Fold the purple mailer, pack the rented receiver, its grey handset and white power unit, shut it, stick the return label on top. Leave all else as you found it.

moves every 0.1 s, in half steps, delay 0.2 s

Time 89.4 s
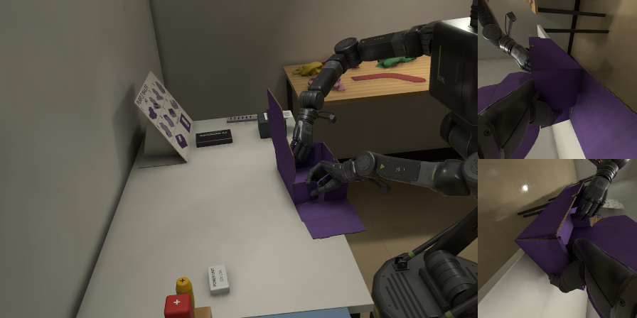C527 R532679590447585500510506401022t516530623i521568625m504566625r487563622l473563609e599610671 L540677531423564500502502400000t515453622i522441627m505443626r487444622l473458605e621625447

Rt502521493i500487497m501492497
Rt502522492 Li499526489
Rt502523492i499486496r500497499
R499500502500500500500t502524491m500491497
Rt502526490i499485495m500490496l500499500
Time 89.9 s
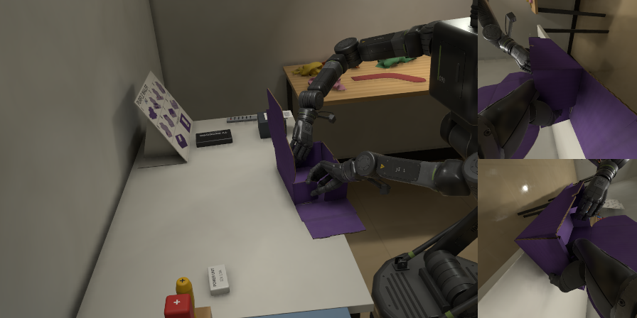C527 R532679590447585500510506401021t516530623i521568625m504565626r487562622l473563609e599610671 L540677531424564500502502400000t515453622i520441627m505443626r487444622l473458605e621625447

Li498525490
Rt502527490i500485496m500490497r501497499l500498500
Rt502526489
R502496497491496499500t502527488i499487496m500491497r501497499l500498500 Li497524490l489493504
R501496498482490498500t503527488i499486496m501490497l500498500
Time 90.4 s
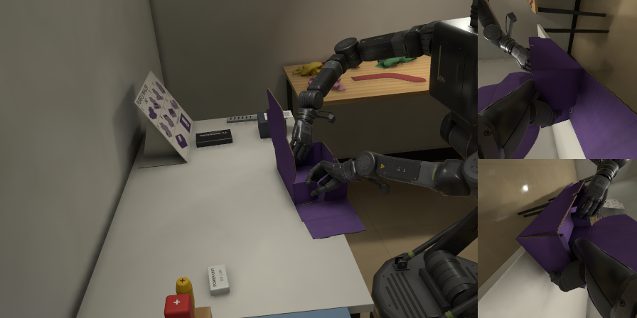C527 R532679591447585500510506401013t516534623i521563624m504562624r487560621l472562609e599610671 L540677531423564500502502400000t515453622i522442628m505443626r487444622l473458605e621625447

R502494501476484496500t503527488i499488496r500497499l500497500
R502494501473482497500t503526488i500488496m501491497 Li498525489
R500494500479488498500t503528486i499486494m500489495r500496499l500497499
Ri499485494l501497499
R501494496494498501500 Li496523491r501505498
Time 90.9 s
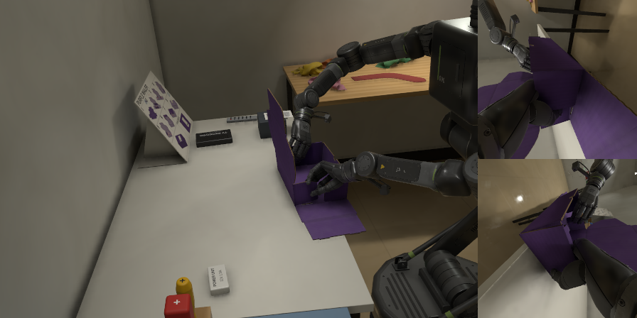C527 R532679592450585485518493402003t516540622i521558624m505558625r488559621l472559610e602616673 L540677530423564499502502400000t515453622i521442627m505443626r487444621l473459605e621625447

Rr500496499
Li495521492
Li491518493
hold
Rt502527487i500487495r501495499 Li492521492l489493504
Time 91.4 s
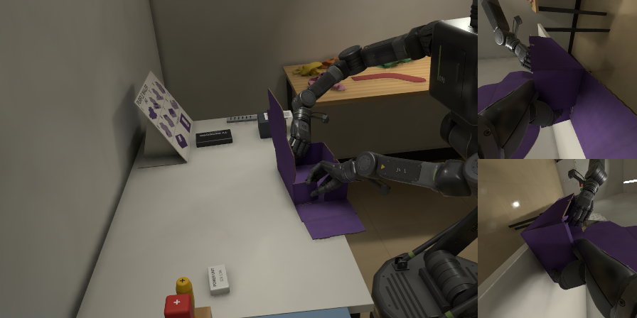C527 R532679592451585480521489403003t516539622i520558624m504558625r487558621l472559609e604618673 L540677530423564499502502400000t516454622i529442628m505444626r487444621l474459605e621625447

R502496494503504502500t501521491i501491497m501492497r501496499 Li494523491l490493504
R502498494508508503500t500516494i501493498m501493497l501498499 Lt500479489i495524490l491493504
R502502494512510503500t500513495i500495498m500494497 Li496525489r501506497
R502504494513510502500t499511496i500496498m500494497r500497499
R501510496511508502500t499509497i500497499m500495498r500498499l501500500e484474492
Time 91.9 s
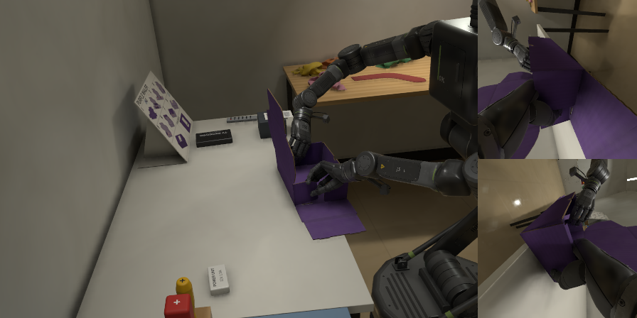C527 R532679591450585483519492402004t516539622i521558625m504558625r488558621l472559609e603616673 L540677530423564499502501400000t515453622i522441628m505443626r487444622l473459605e621625447

R501516496506506502500t499509497i500498499l500501500 L502502504i494522491r501505498
R501520498t499508498i500499500m500496499r500499500
R501524498t500508498
R501526498t502508497m500497499
R503528499t503509497i499500500l500501500
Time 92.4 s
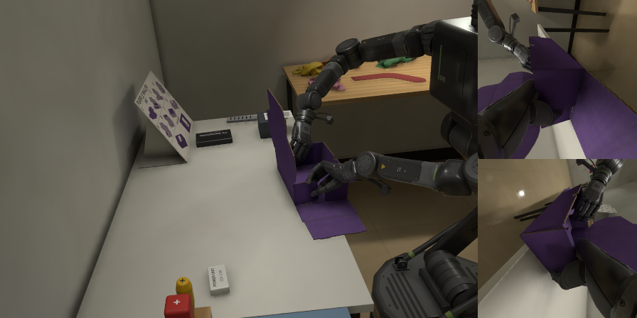C527 R532681591447585493514500401005t514537623i521558624m504557625r488558621l473559609e600611672 L540677530423564499502502400000t516454622i526442627m505443626r488444621l474459605e621625447

R502528501t503508498i499497499
hold
Li494523490l491493504
hold
hold
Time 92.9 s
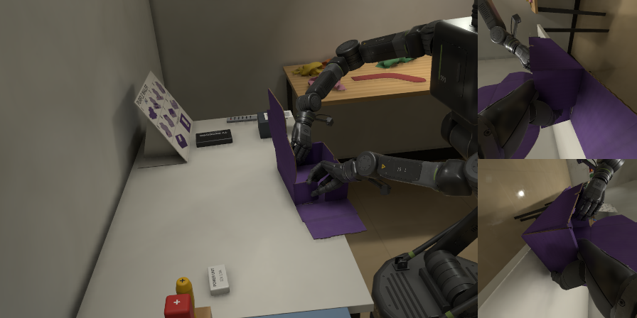C527 R532682591448585493513499401006t513536623i520557624m504557625r488557621l473560609e600613671 L540677530423564499502501400000t516454622i525442627m505443626r488444621l474459605e621625447

Lt500479489i497525489
hold
R502520501t502505499i500499500m500499500 Lt500487494i499516495m500510495r500503499l495496502
R503510502t500501500i500499500 Lt500498499i501503499m500502499r500501500l499499500
R503498502t500499500i500501500m500501500r500501500l500501500 Lt500501500i501499500m500499500r500499500l500499500
R502486501t500499500i500502500m500502500r500502500l500502500 Lt500502500i500499500m500499500r500498500l499498501
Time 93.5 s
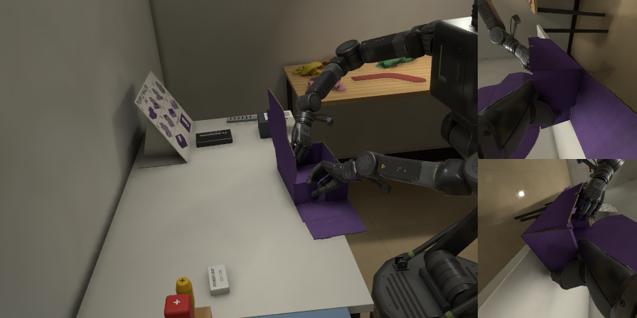C527 R532682591448585493513500401006t513536624i520557624m504557625r488557621l473560609e600613671 L541677530423564499502501400000t515454622i522441628m505443626r488444622l474459604e621625447

R503466499500500500500t500498500i500503500m500502500r500503500l500503500 Lt499502500i499499499m500498499r500498500l498498501
R505434496499500497500t500497500i500503500m500503500r500503500l500503500 Lt499503500i499499499m500498499r500497500l498498501
R510416492499502490500t501492500i500508500m500509500r500509500l500508500e493454507 Lt499509501i499493498m500494499r500493500l496486503
R513420487499506480500t501487501i500514501m500514500r500513500l500512501 Lt500516502i499488498m500489499r500491500l498473504
R517436478500510468500t501483501i500518501m500514500r500517500l500513500 L504484501t500521502i499485497m500487498r500486500l501463504
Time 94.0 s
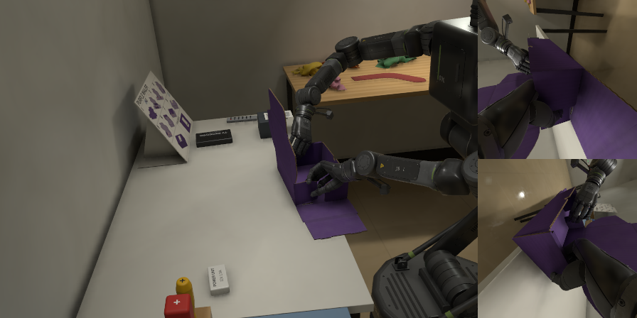C527 R532674591450586493513500401013t513533624i520560624m504560625r488561621l473563609e600609672 L540678531423564499501500400004t515457622i522436627m505439626r488441622l474457604e621625447

R520448470500512464500t501486500i501512501m500512500r500512500l500511500 L509444501t500522501i499486496m500484498r500483499l507457500
R519458457501514462500t501492499i501507500r500508500l500508500 L515414503502498497500i499492496m499485497r501488499l508464499
R515472438500516464500m500504500 L522416500508492488500i499499498r500492498l509464494
R510496425500516464500t500501500i500501500e454490433 L525442495512488482500i500503499r500500499l509474492
R504526418501516469500t500502500l499501500 L526460491516484477500i500507501m500502500r500506499l508478492
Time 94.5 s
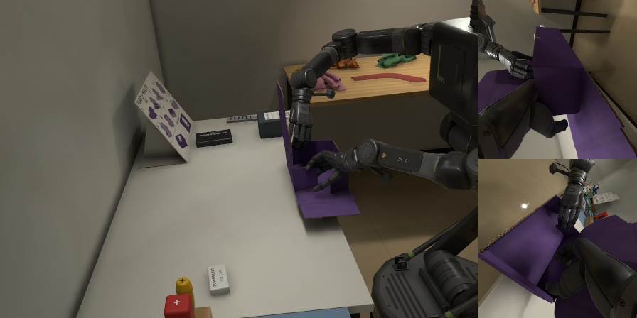C527 R537661584474596497503498400052t515512624i521579625m504578625r488579621l473580609e595600669 L542667531424565499503502400057t515483624i521412623m504411624r488411622l476422608e621621445

R499554427501512474500t500503500 L525468488517482475500t501492500i500506502m500500501r500502501l500491499
R497586447502508479500 L527474489520480475500t501481498i500511503m500504502r500504501l498499501
R497596472501504484500l498501500 L527480489521480473500t502471494i500516501m500508501r500506501l497502502
R498582489502502489500e494548459 L528484490521480473500t502475493i500517499m500510500r500506501l498504501
R499562497501500496500e498534474 L528484487522480471500t499517502i501498500m500508500r500513500l499504501
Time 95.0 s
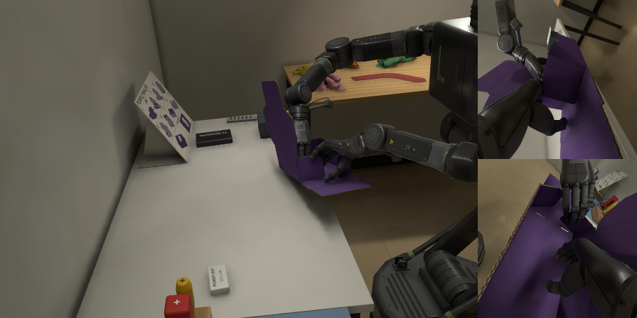C527 R538673568497600499493499400050t515514624i521579625m504579625r488580621l473582609e586604652 L548659528439580499520514403043t515474623i520419625m504411625r488405621l474414608e624616441

R500542500l501500500e502522487 L529486486521480473500
R503532499l501500500e501520488 L528488480519480472500m500502501r500508500
L527492477518480473500
R504526505m500502500 L527498470515484474500
Ri500503501 L531508458512488475500
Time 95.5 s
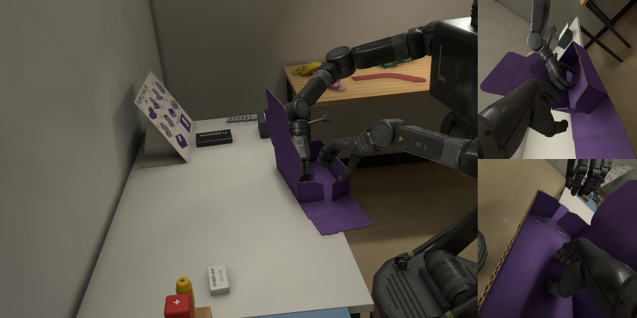C527 R537683566499600499492499400050t515513624i521577625m504578625r488580621l473582609e585612646 L556657524460591505540523411048t515484624i521421625m504420625r488420621l472418609e629613437

Rt500503501 L535516441507492478500
Ri500504501 L540530423502498482500
Rt499503501 L544540409498504484500
Rt499503500i500505500 L545546400497506486500
Rt499504500i500506500m500499500 L544546402497508486500
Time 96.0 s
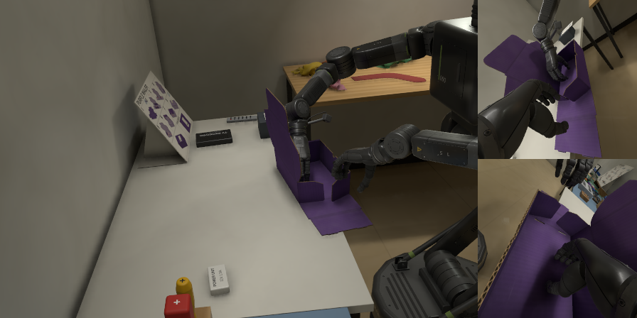C527 R537683566500600499492499400050t515513624i521577625m504580625r488580621l473582609e585612646 L566661510476597509550521416050t515485624i521421625m504420625r488420622l472418610e640607431

L544546402496508485500
Ri500506500 L546546403496508485500
Ri500506500 L546546403495506487500
Ri500507500 L546546403495506487500
Rm500499501 L544546402496508485500
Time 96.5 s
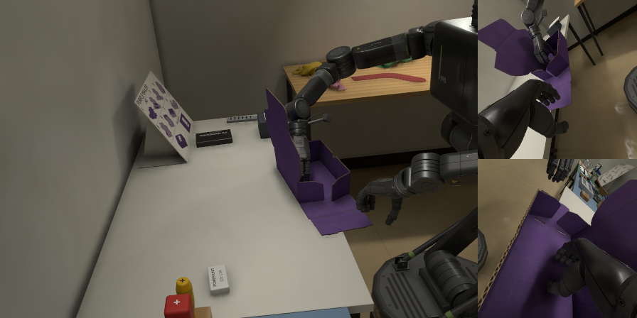C527 R537683566499600500492500400051t515513624i521578625m504580625r488580621l473582609e585612646 L578673486488599508547513413050t515485624i521421625m504420625r488420622l472418610e655600427

Rt499505501i500505501 L537538416496506488500
Rt499505500 L521522451498504492500
Rt500505500i500500501 L506508484
Rt500509499i500496500m500499500
Rt501513498i500493499m500498499
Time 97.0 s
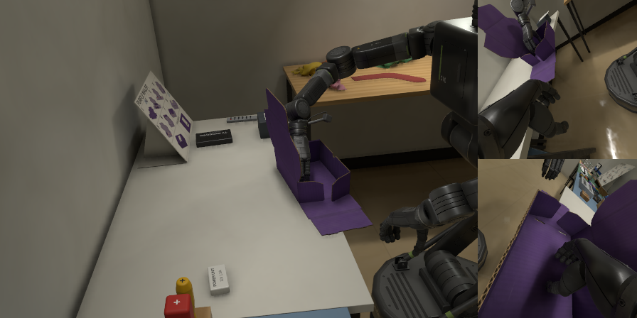C527 R537682566499600500492500400053t515513625i521582625m504579625r488580621l473582609e585612646 L588681467496600506544507411050t515485624i521421625m504420625r488420622l472418610e661596426

Rt501514498
Rt501513499
Rt500512499m500499500
Rt500510499i500495500
Rt500508500
Rt500506500i500497501m500501501
Rt500505500
Rt500505500i500498500
Rt500504500i500499500 L497498505
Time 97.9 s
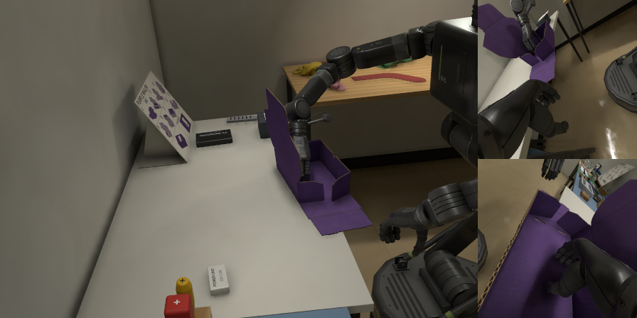C527 R537683566499600500492500400051t515513624i521580625m504577625r488580621l473582609e585612646 L587681467497600506544506411050t515485624i521421625m504420625r488420622l472418610e661596426

Rm500502500 L478498533498502499500
L453496567498506499500
L435496593498508499500
Rt500505500m500501500 L430494600498508499500e424544516
Rt500507500i500498500 L430494600498508499500
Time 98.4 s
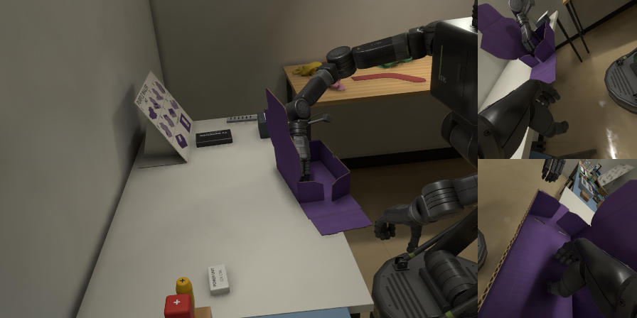C527 R537683566499600500492500400051t515513624i521580625m504578625r488580621l473582609e585612646 L584681473497600505543506410050t515485624i521421625m504420625r488420622l472418610e657599427

L431494598499508502500
Ri500497500m500499500 L434496598499510502500
Rt500508499 L434498598500512500500
L436502595498516499500
L441506591500522500500e412528556
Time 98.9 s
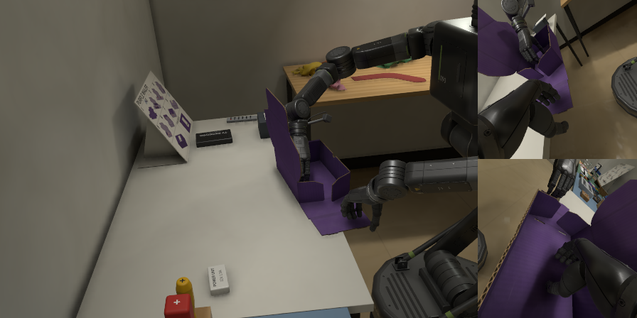C527 R537683566499600500492500400051t515513624i521580625m504578625r488580621l473582609e585612646 L568680497498600504536505407050t515485624i521421625m504420625r488420622l472418610e637610433

Rt500508500 L456506579499520502500
L471502568499512502500
L484500559500506500500
L488500554
Rt500507500 L505496511500498500500
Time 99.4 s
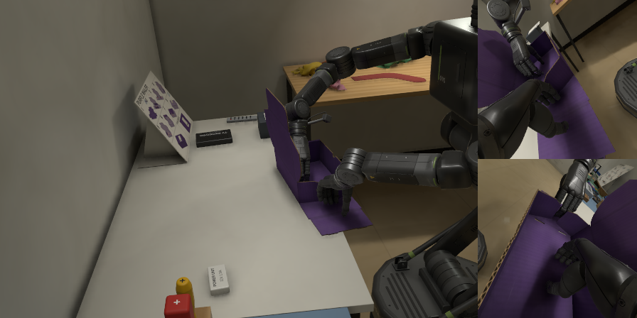C527 R537683566500600500492499400051t515513624i521580625m504578625r488580621l473582609e585612646 L556681517499600504523504403050t515485624i521421625m504420625r488420622l472418610e618617445

Ri500498500 L529492454500490500500
L549490413500484500500m501501500
L560492403502482501500e591466433
L564496408502484501500e591460441
L570502414500486500500
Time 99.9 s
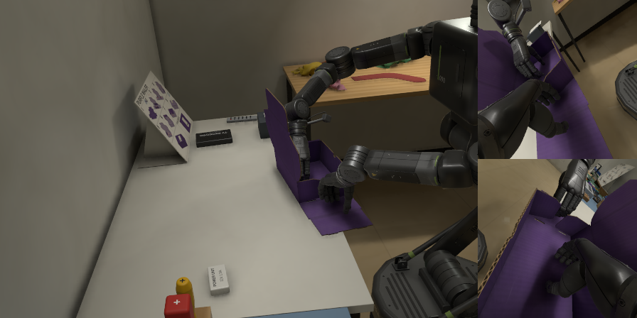C527 R537683566500600500492500400051t516513624i522580625m504578625r488580621l473582609e585612646 L559680515499600504527504404050t515485624i521421625m503420626r488420622l472418610e622616442

L573504421500486500500
L573504421500486500500
L575504418500486500500
L574504419501486498500
L575504420501486498500
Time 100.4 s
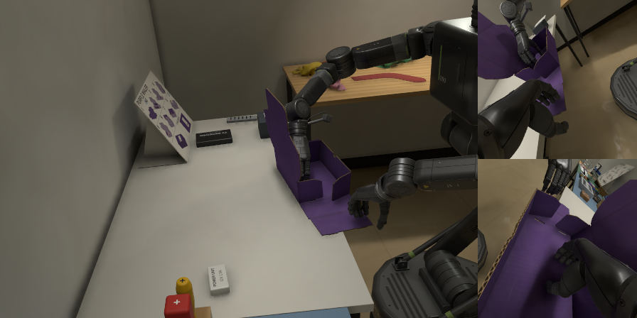C527 R537683566500600500492500400051t516513624i521580625m504577625r488580621l473582609e585612646 L576680493497600504539505408050t515486624i521421625m504421626r488420622l472418610e645606430

L573504424501486498500
L550504447500490500500
L521502476
hold
Rm500501500
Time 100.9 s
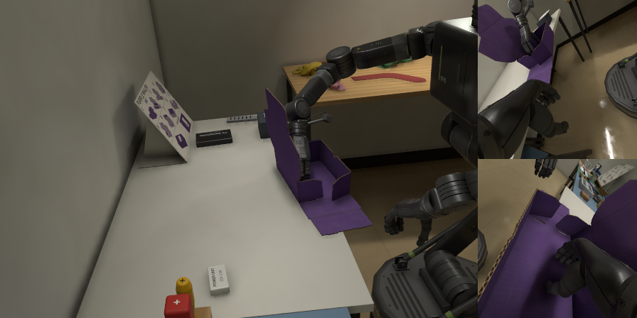C527 R537683566499600500492500400051t515513624i521580625m504577625r488580621l473582609e585612646 L594681475496600505550506413050t515486624i521421625m504421626r488420622l472418610e665593426

hold
L488492514502502501500
L470478545506506502500
L452464574511510505500
L444456587513512506500
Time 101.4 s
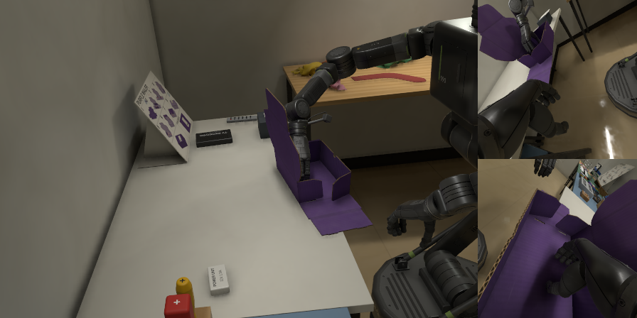C527 R537683566499600500492500400051t515513624i521580625m504578625r488580621l473582609e585612646 L594681475496600505550507413050t515486624i521421625m504421626r488420622l472418610e665593426

Ri500497500 L441456591513514506500
L441456591513514506500
L442456589514512505500
L441456588514512505500e431530516
L442458589514512507500
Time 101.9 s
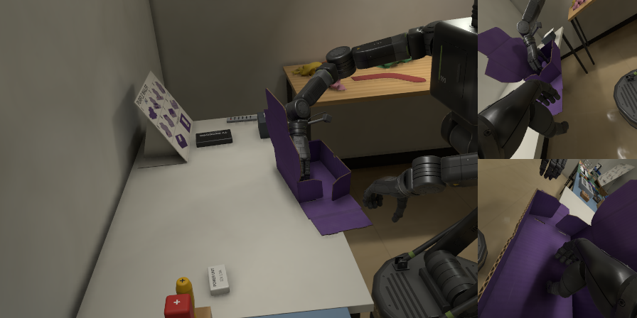C527 R537683566499600500492500400051t515513624i521580625m504578625r488580621l473582609e585612646 L582671495492598516540517410050t515486624i521421625m504421626r488420622l472418610e654601427

L443464592514512507500
L446472594517514507500
L447484597520516506500
L453500594520516506500
L464526582518512505500
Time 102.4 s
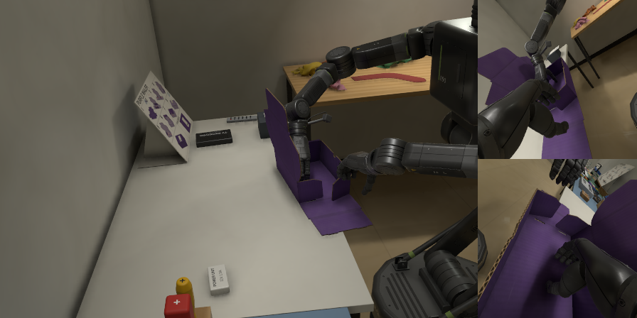C527 R537683566499600500492500400051t515513624i521580625m504578625r488580621l473582609e585612646 L567661519490595530528532409050t515486624i521421625m504421626r488420622l472418610e632612435

L471548565516510506500e461554544
L481572543511504502500e476554539
L480572533505502496500e477546538
L474548543505500486500e464536543
L470520559505498479500e449522550
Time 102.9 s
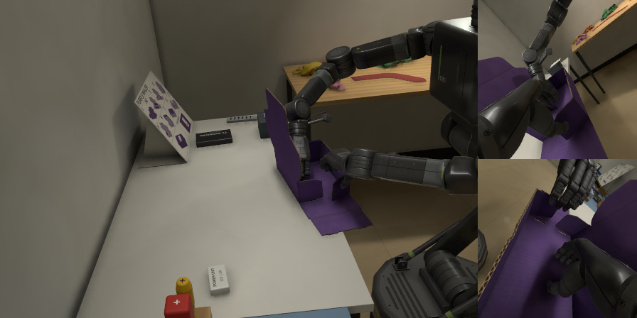C527 R537683566500600500492500400051t515513624i521580625m504578625r488580621l473582609e585612646 L560669535490590543518544412050t515486624i521421625m504421626r488420622l472418610e623623444

Rt500508499 L481504571505496475500e450510549
L501502570503494473500e463504538
Rm500499500 L524504564504492476500e478502522
Rt500508500 L534504550502492482500t501499500
L524502528
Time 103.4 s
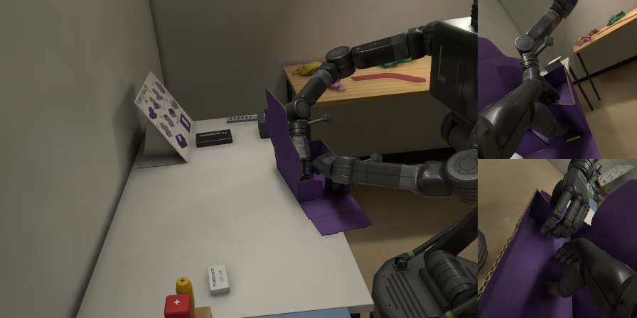C527 R537683566500600500492500400051t516513624i521580625m504578625r488580621l473582609e585612646 L556676549505589546527543414051t515486624i521421625m504421626r488420622l472418610e614628455

L500496500500500500500
L475488466498506513500
L465472438497506522500t503498500
Rt500507500 L478454425497504522500
Rm500501500 L503442425495500518500t501500500
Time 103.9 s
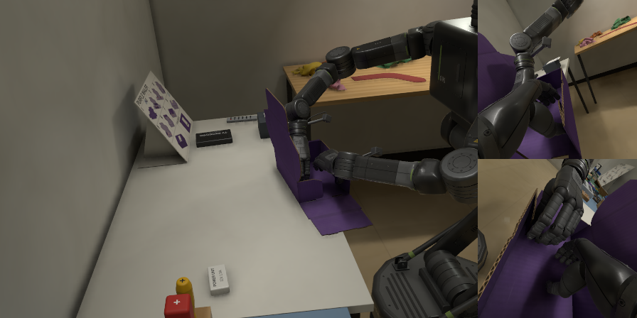C527 R537683566500600500492500400051t516513624i521580625m504577625r488580621l473582609e585612646 L559675553508588547531542415050t514486624i521421625m504421626r488420622l472418610e613628456

Rt500506500 L523444424489492512500t499500500e546440435
Ri500498500 L533452419481486507500
L543470408473482504500
Rt500507500i500497501 L547490401472482503500
Rt500508500 L552508398474484499500
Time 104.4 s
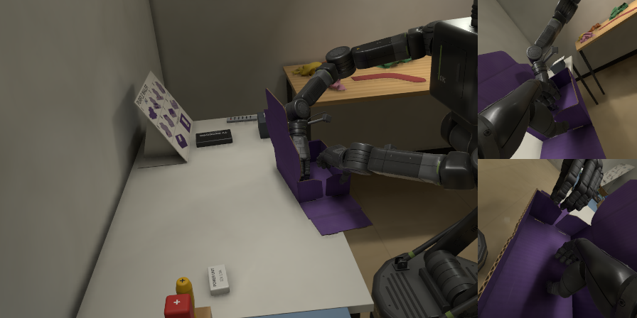C527 R537683566500600500492500400051t516513624i521580625m504578625r488580621l473582609e585612646 L560663534494592540528540413049t515485624i521421625m504421626r488420622l472418610e623617442

Rm500500501 L553520403481486497500
L558532404484490494500
Rt500507500 L558540407487492494500
Rt500506500 L558544407486492493500
Rt500505500i500499500 L557542408488492492500
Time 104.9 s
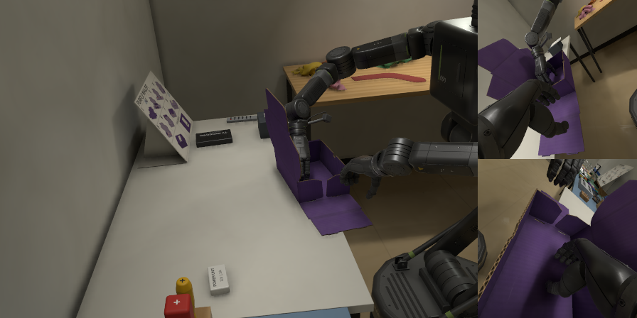C527 R537683566500600499492499400051t516513624i521580626m504578625r488580621l473582609e585612646 L572665509490597520539523411049t515485624i521421625m504421626r488420622l472418610e643605430

L558542407488492492500
Rt500504500m500501500 L558544407488492492500
L558544407487492494500
L549536420489492495500
L528520451
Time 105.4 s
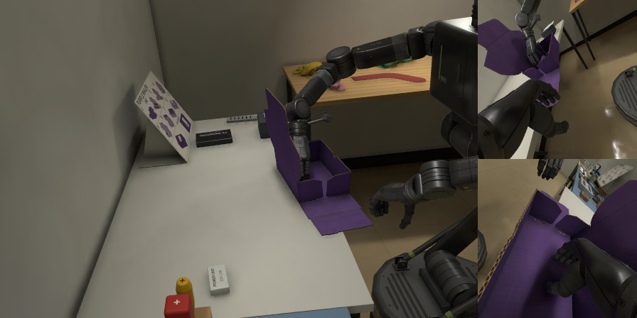C527 R537683566499600499492499400051t515512624i521579625m504578625r488580621l473582609e585612646 L589677483495599509547511412049t515485624i521421625m504421626r488420622l472418610e662595426

hold
Rt500505500 L497500501
hold
Li500495500m500494500r500495500l501498500
Li499490500m500484501r500484500l502491498
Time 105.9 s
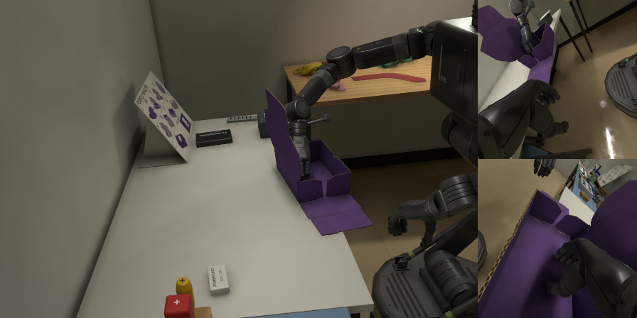C527 R537683566499600499492499400051t515513624i521580625m504578625r488580621l473582609e585612646 L594681474496600505550507414049t515485624i521421625m504421626r488420622l472418610e665592426

Li500484499m500484501l500486496
Li501484498m500484500r499484499l498487496
Li503484497m500484498r498484497l495488495
Li502485496m500484497r498484496l495489495
Li502485495m500484496r498485495l496490495
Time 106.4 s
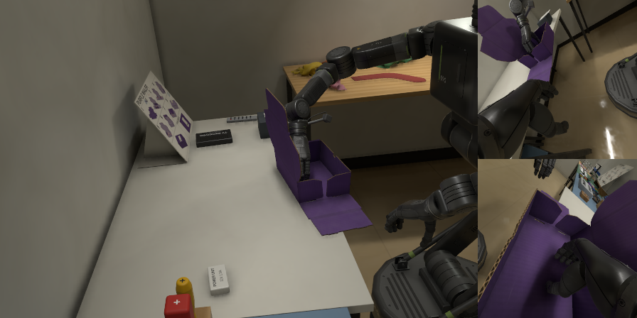C527 R537683566499600499492499400051t515513624i521580625m504578625r488580621l473582609e585612646 L594681474496600505550507414070t515485624i522401623m504399626r487399621l471402605e665592426

Li501485494m500484495r498485494l497491494
Li501485493m500484494r498485493l498494495
Li501486492m500485493r499486492l498495496
Li501486491m500485492r499486491l497492493
Li501487490m500488493r499489493l497492492
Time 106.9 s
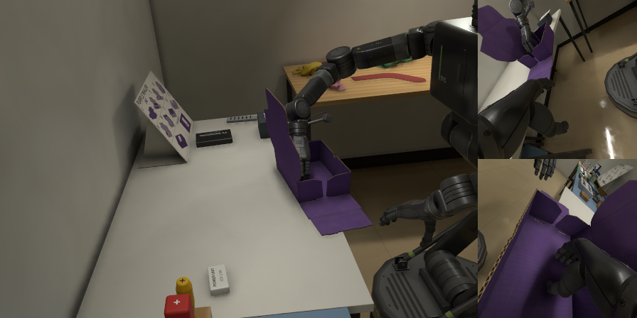C527 R537683566499600499492499400051t515513624i521580625m504578625r488580621l473582609e585612646 L594681474496600505550507414093t515485624i524379616m504376619r484377613l466390598e665592426

Li502487490m500491495r499492495l498493493
Li502489489m501494497r499494496l498493492
L494514494i501492492m501495498r499495496
L487544477501502498500i500496495m500496498r500495496
L476574474504502498500i500495495m500496498r500496496
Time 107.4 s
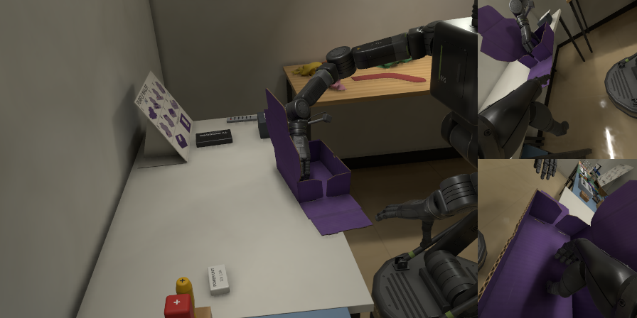C527 R537683566499600499492499400051t515513624i521580625m504578625r488580621l473582609e585612646 L594681474496600505550507414096t515486625i527359600m504359611r483362603l462379587e665592426

Rt500506500i500498500 L469584496504502501500i500496494m500495497r500496497
L464566524503502502500i501497496
L462518542502500501500i500501501m500496497r500499499e462526506
L460470541502500501500m500496496
Rt500506500 L459432533503504502500m500496496
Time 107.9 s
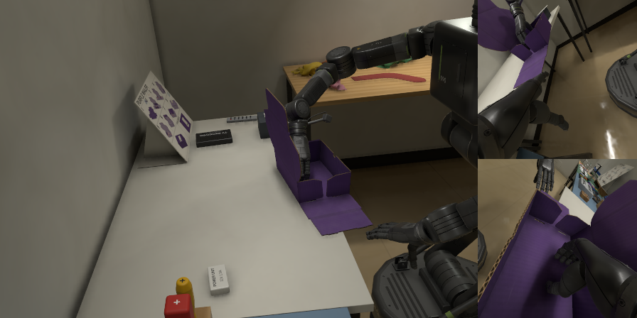C527 R537683566499600500492500400051t515512624i521579625m504578625r488580621l473582609e585612646 L588696475496600509548509413096t515486624i527355595m505352606r482355598l462377585e655603427

L459420525507510504500m500495495
L453420524508514506500
L448426530509514504500m499498498
L443434539512516503500m499499499
L440440546512516503500m499500500
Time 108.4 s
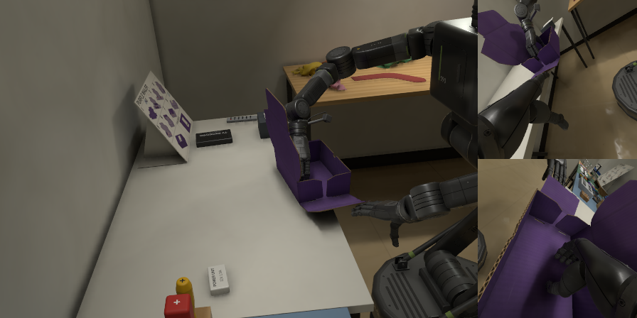C527 R537683566499600500492500400051t515513624i521580625m504578625r488580621l473582609e585612646 L577679482494599514541516410096t515485624i527357597m505348603r483356598l462377585e651602428

L439450555512516503500m499500501
L442458565511516505500m499500501
L446466572511516505500m499499499e437516522
L451472580509514504500m499496495e434514526
L457482585509510501500m500493492e438514528
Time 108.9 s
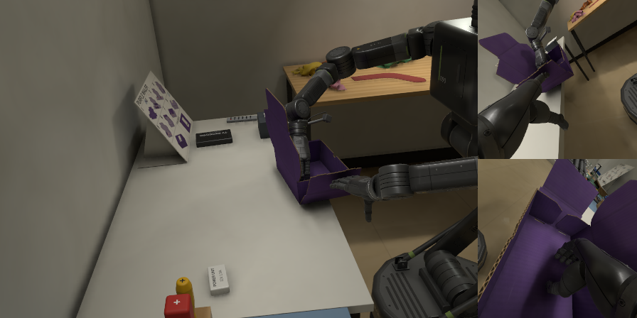C527 R537683566499600500492500400051t515513624i521580625m504578625r488580621l473582609e585612646 L565668494493597524529525408096t515485624i527357597m504349605r483356598l462377585e641605430

L467488574507508500500m500492489
L480494544m501493490
L492498516m501497495
Lm502502502
Lm501508511
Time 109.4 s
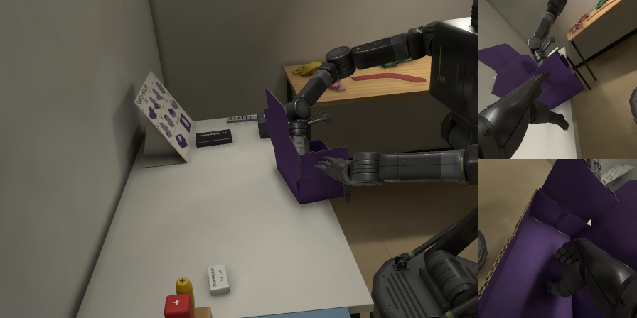C527 R537683566500600500492500400051t516513624i521580625m504578625r488580621l473582609e585612646 L557665509494595530522530407096t515485624i527357597m504341595r483356598l462377585e628609437

hold
Lm500507509
Lm499508508
Lm498505505
L499502502m497500500
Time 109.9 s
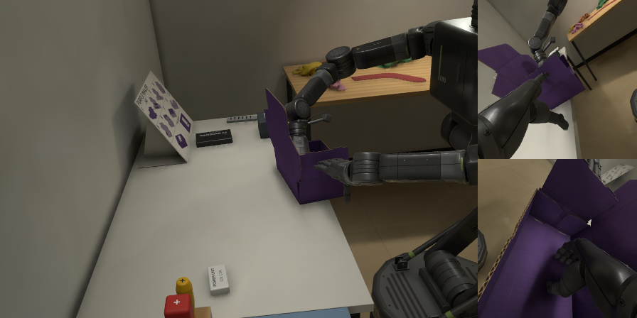C527 R537683566499600500492500400051t515513624i521580625m504578625r488580621l473582609e585612646 L557665509494595530522531407096t515485624i527357597m505349605r483356598l462377585e628609437

Lm497493492
L499500502m498492491
Lm500492491
Lm502492489
L497496508501500503500i497529522m502545525r503541524l506523519
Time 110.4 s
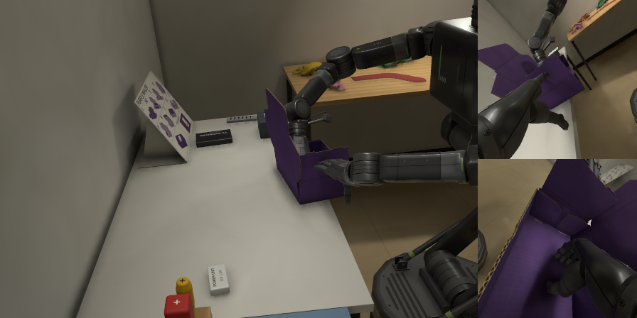C527 R537683566499600500492500400051t515513624i521580625m504578625r488580621l473582609e585612646 L557665509494595530522531407096t515485624i527357597m502347602r483356598l462377585e628609437

L493488522504502505500t500502501i494561528m502592521r505565524l509535523
L489480534507502507500t498501501m501591515l508532519
L485476540512504508500t500499501i497536508m500551497r502530502l505518507
L485476540512504508500t500496500i500515501m500509498l502509503
L485476540512504508500t497499499i500506500l502507502
